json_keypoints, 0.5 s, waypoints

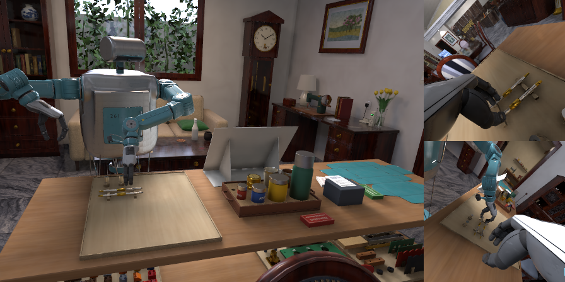R 485 -314 1073, 0 0 -100, 34 94 0, 29, tips 15 25 125, 24 69 125, 6 69 125. L 533 -60 885, 0 0 -100, -99 17 0, 26, tips 15 -27 124, 23 -67 125, 6 -67 125. Base. Camera 1665 -282 1391, -85 44 -28, 45 89 6
{"right": {"points": [484.6, -313.7, 1192.8, 476.4, -337.4, 1072.9, 493.2, -291.0, 1072.7], "thumb": [15.3, 24.9, 124.7], "index": [24.0, 69.5, 125.2], "middle": [6.2, 69.0, 125.4]}, "left": {"points": [533.2, -60.1, 1005.3, 510.7, -56.5, 885.3, 555.6, -64.2, 885.3], "thumb": [15.1, -26.7, 124.0], "index": [23.4, -67.3, 125.2], "middle": [6.2, -67.2, 125.4]}, "base": [0.0, 0.0, 0.000]}

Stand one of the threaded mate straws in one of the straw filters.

{"right": {"points": [484.6, -313.7, 1192.7, 476.4, -337.4, 1072.8, 493.1, -290.8, 1072.7], "thumb": [15.4, 24.6, 124.7], "index": [23.7, 69.2, 125.9], "middle": [6.1, 69.2, 125.5]}, "left": {"points": [532.7, -59.6, 977.6, 514.2, -56.8, 857.6, 551.1, -62.9, 857.6], "thumb": [15.2, -32.0, 123.5], "index": [23.4, -63.3, 125.2], "middle": [6.2, -62.2, 125.4]}, "base": [0.1, 0.2, 0.000]}
